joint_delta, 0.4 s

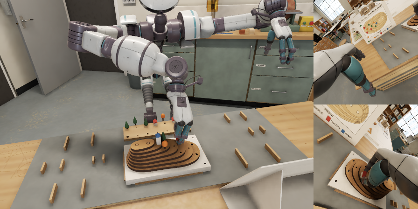R joints 141 27 -111 90 -114 71 -111, 888 -66 873, -3 -18 -98, 100 -3 -2, 9, tips 21 37 153, 24 77 155, 9 55 79. L joints 75 93 -16 122 85 -76 32, 605 474 1041, 0 0 -100, -100 0 0, 119, tips 21 14 152, 30 -130 154, 6 -130 154. Torso joints 280. Base. Camera 1500 -213 1393, -85 10 -51, 15 99 -6

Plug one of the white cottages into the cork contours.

R500500500500500500500501t500499500i500501500m500500500 B500500500
